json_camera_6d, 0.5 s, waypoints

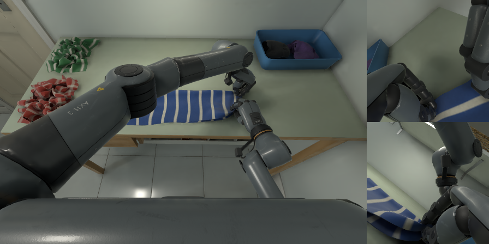R 196 -46 636, -15 -19 97, -16 -96 -21, 0, tips 14 42 122, 24 52 125, 6 56 126, -13 48 121. L 240 -123 710, 0 50 87, -100 7 -4, 0, tips 16 -39 122, 24 -47 123, 6 -49 125, -13 -47 121. Base. Head 0 60. Camera 1371, 0 -50 -87
{"right": {"position": [0.196, -0.046, 0.636], "rotation": [-0.975, 0.189, -0.115, -0.162, -0.964, -0.210], "gripper": 0.000, "thumb": [0.014, 0.042, 0.122], "index": [0.024, 0.052, 0.125], "middle": [0.006, 0.056, 0.126], "ring": [-0.013, 0.048, 0.121]}, "left": {"position": [0.240, -0.123, 0.710], "rotation": [0.079, 0.865, -0.496, -0.997, 0.067, -0.042], "gripper": 0.000, "thumb": [0.016, -0.039, 0.122], "index": [0.024, -0.047, 0.123], "middle": [0.006, -0.049, 0.125], "ring": [-0.013, -0.047, 0.121]}, "base": [0.000, 0.000, 0.000], "head": [0.002, 1.051]}

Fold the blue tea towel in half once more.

{"right": {"position": [0.196, -0.045, 0.637], "rotation": [-0.975, 0.189, -0.115, -0.162, -0.964, -0.210], "gripper": 0.000, "thumb": [0.021, 0.067, 0.110], "index": [0.023, 0.035, 0.116], "middle": [0.006, 0.045, 0.120], "ring": [-0.012, 0.048, 0.121]}, "left": {"position": [0.239, -0.128, 0.703], "rotation": [0.105, 0.862, -0.495, -0.994, 0.090, -0.055], "gripper": 0.000, "thumb": [0.018, -0.034, 0.122], "index": [0.025, -0.062, 0.125], "middle": [0.006, -0.062, 0.125], "ring": [-0.014, -0.066, 0.122]}, "base": [0.000, 0.000, 0.000], "head": [0.001, 1.051]}
